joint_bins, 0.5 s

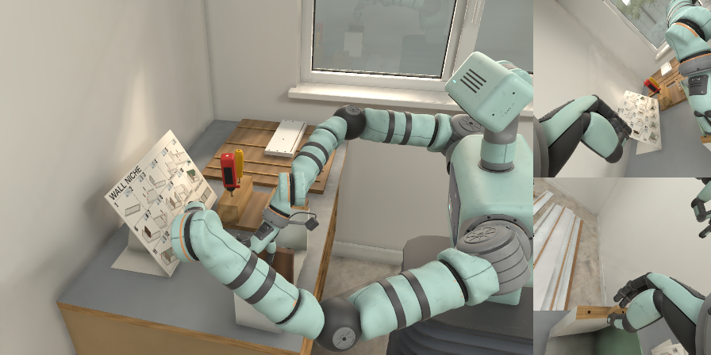R joints 108 17 -89 72 97 -49 50, 518 183 194, -1 5 -100, 64 76 4, 19, tips 13 23 104, 20 55 106, 6 55 105. L joints 67 41 9 67 118 -114 -3, 618 270 356, 21 -36 -91, -45 79 -42, 0, tips 18 -37 67, 14 -40 105, 5 -37 63. Torso joints 244. Base. Camera 303 909 912, 22 -82 -52, -97 -25 -2

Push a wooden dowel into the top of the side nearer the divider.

135 119 132 111 145 111 117 62 128 128 128 128 128 128 128 128 128 128 128 128 128 128 128 128 0 128 128 128 128 128 128 128 128 128 128 128 128 128
